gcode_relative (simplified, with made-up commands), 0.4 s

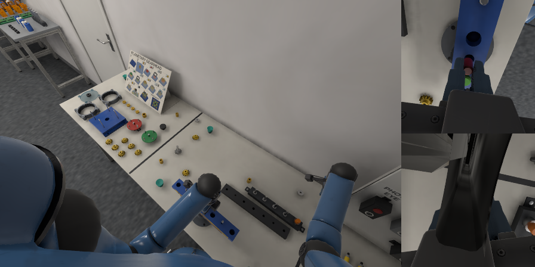R 531 -408 97, -3 -20 -98, -100 -1 3, 40. L 325 71 136, 0 0 -100, -93 37 0, 13. Base. Camera 102 25 908, 59 20 -78, 32 -95 0

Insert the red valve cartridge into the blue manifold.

T1 G91 G1 X7.7 Y-11.1 Z-15.4 A-3.6 B-1.7 C-6.8 S40.4
T2 G91 G1 X-0.6 Y-0.2 Z0.1 A0.0 B0.0 C0.0 S6.1
